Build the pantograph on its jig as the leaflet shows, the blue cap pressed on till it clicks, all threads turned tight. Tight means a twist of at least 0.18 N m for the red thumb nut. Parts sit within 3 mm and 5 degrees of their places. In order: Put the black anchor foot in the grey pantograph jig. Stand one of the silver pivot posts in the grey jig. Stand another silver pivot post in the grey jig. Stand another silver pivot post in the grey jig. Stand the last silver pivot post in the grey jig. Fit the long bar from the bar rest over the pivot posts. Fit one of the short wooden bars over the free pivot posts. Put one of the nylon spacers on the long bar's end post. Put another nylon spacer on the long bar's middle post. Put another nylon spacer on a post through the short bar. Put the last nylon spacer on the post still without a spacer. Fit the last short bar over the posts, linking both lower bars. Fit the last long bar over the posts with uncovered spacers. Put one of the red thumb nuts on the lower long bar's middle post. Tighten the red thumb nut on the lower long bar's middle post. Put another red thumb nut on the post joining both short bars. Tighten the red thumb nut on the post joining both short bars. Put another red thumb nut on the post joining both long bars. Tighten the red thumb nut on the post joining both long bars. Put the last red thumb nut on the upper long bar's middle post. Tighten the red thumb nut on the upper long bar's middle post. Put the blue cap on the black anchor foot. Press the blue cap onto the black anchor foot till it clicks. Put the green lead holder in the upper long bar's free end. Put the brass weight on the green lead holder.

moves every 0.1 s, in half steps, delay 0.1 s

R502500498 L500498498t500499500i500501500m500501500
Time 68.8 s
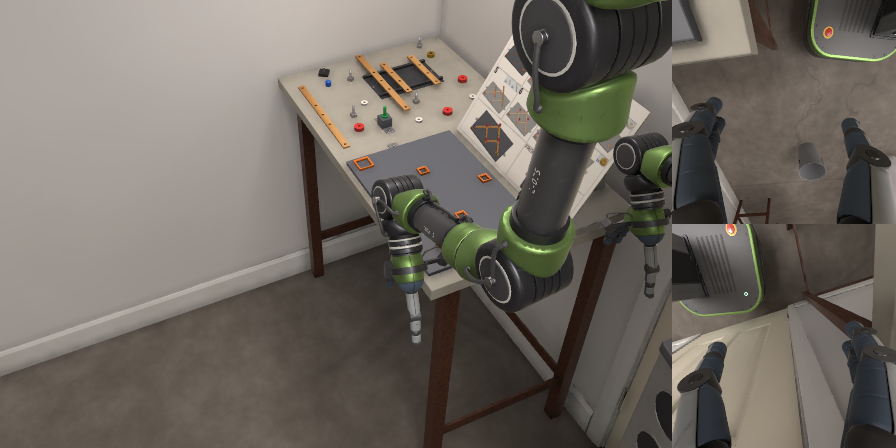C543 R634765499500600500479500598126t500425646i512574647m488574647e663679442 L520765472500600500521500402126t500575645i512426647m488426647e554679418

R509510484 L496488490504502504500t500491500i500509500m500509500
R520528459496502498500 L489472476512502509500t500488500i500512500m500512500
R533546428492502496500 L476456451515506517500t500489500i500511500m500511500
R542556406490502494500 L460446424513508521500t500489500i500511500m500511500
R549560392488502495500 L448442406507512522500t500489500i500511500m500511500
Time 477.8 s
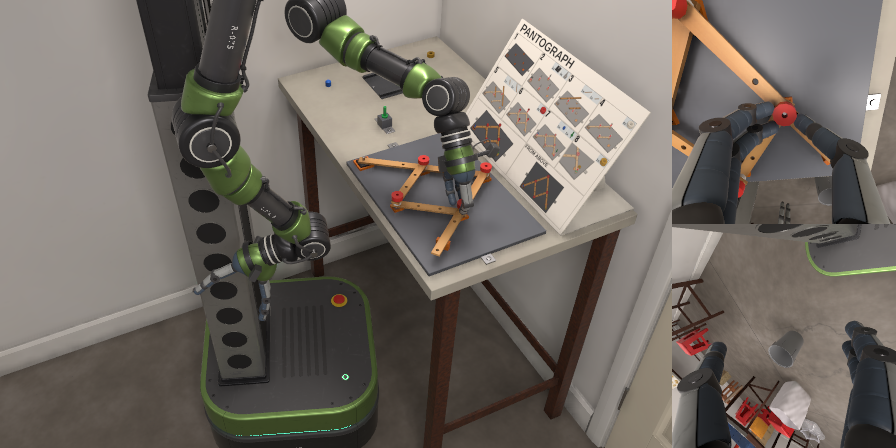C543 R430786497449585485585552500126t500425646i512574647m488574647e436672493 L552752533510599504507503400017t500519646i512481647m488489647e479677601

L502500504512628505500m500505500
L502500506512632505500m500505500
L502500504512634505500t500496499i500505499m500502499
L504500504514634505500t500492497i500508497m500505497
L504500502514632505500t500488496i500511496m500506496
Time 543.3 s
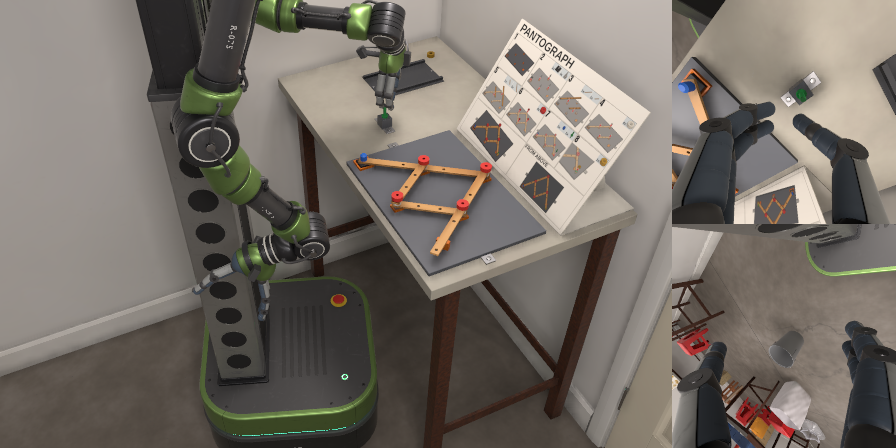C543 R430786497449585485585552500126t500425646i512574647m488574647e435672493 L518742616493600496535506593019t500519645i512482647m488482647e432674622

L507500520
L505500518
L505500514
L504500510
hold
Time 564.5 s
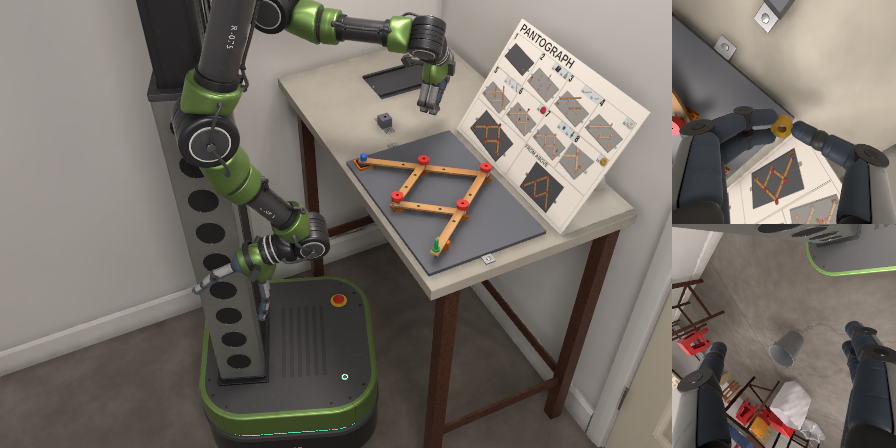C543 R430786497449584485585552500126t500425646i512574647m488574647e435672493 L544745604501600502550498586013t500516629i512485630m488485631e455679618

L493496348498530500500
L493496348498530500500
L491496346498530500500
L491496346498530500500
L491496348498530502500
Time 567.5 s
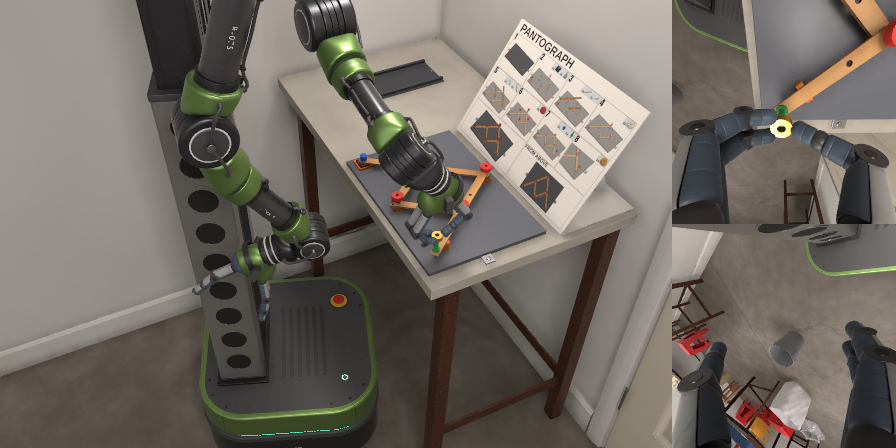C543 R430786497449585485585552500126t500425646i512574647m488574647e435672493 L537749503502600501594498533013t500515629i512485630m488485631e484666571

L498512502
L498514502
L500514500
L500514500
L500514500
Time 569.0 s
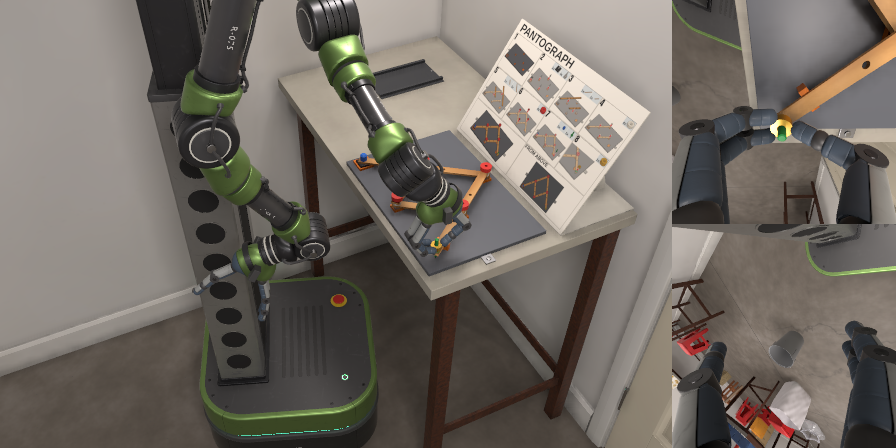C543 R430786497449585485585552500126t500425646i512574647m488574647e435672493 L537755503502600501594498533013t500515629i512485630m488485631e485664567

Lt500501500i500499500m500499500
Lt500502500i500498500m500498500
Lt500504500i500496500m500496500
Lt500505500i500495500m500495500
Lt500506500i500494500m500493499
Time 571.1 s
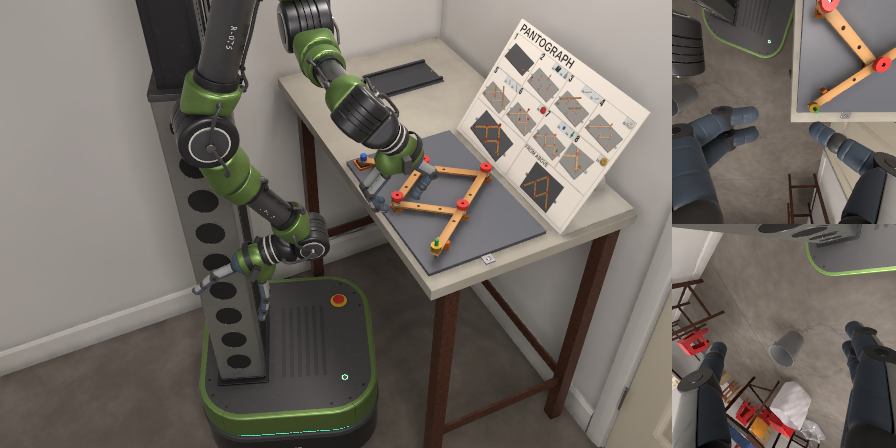C543 R430786497449585485585552500126t500425646i512574647m488574647e435672493 L515724504502600500594498533050t500534631i512467632m488467632e473672580

hold
hold
hold
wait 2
L498500504
hold
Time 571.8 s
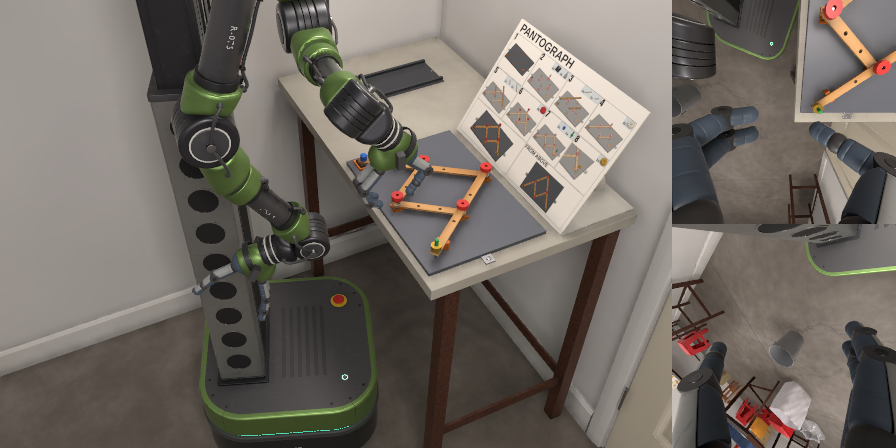C543 R430786497449585485585552500126t500425646i512574647m488574647e435672493 L514723504502600501594498533050t500534631i512467632m488467632e472672580

hold
hold
hold
L500498502
hold
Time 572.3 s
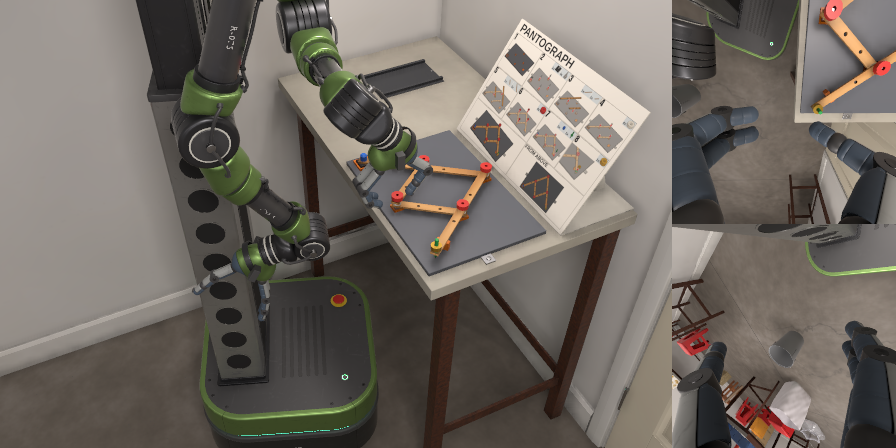C543 R430786497449585485585552500126t500425646i512574647m488574647e435672493 L514723504502600501594498533050t500534631i512467632m488467632e472673581

hold
hold
hold
hold
hold
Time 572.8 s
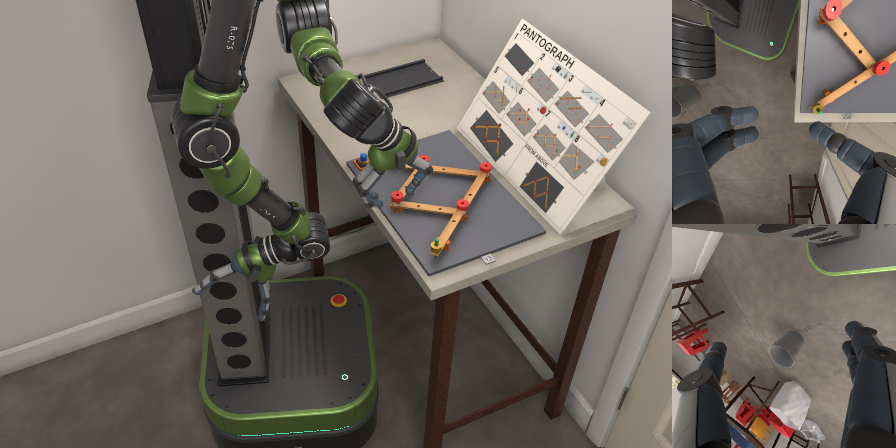C543 R430786497449585485585552500126t500425646i512574647m488574647e435672493 L514723504502600501594498533050t500534631i512467632m488467632e472673581

done
